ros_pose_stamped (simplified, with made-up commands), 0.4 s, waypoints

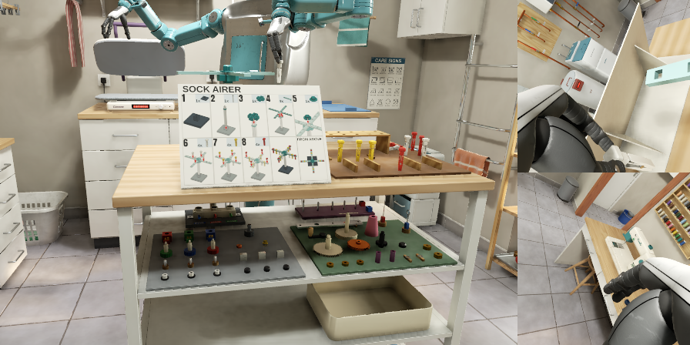R 389 -551 1311, 0 0 -100, 100 0 0, 96, tips 15 -12 123, 21 106 124, 4 106 125. L 423 369 1220, -6 19 -98, -94 -33 0, 6, tips 15 -32 124, 16 -60 125, 7 -45 63. Base. Camera 1560 1114 1208, -78 -56 -27, -59 81 2
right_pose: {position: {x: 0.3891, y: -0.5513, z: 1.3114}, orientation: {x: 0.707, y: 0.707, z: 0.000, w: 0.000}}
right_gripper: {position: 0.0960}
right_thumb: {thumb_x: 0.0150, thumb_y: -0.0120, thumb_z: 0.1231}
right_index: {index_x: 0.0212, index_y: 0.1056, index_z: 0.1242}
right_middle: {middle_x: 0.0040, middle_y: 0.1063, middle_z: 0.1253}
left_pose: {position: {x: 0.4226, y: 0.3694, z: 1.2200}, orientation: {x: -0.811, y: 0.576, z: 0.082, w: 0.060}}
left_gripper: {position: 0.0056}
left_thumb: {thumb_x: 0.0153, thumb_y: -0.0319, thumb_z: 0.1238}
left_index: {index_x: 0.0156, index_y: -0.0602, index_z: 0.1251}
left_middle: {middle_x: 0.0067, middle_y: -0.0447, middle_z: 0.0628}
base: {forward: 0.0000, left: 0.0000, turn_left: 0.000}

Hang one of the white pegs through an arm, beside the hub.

right_pose: {position: {x: 0.3890, y: -0.5515, z: 1.3114}, orientation: {x: 0.707, y: 0.707, z: 0.000, w: 0.000}}
left_pose: {position: {x: 0.4578, y: 0.2506, z: 1.2775}, orientation: {x: -0.709, y: 0.697, z: 0.076, w: 0.072}}
left_gripper: {position: 0.0000}
left_thumb: {thumb_x: 0.0161, thumb_y: -0.0409, thumb_z: 0.1214}
left_index: {index_x: 0.0164, index_y: -0.0519, index_z: 0.1218}
left_middle: {middle_x: 0.0066, middle_y: -0.0442, middle_z: 0.0636}
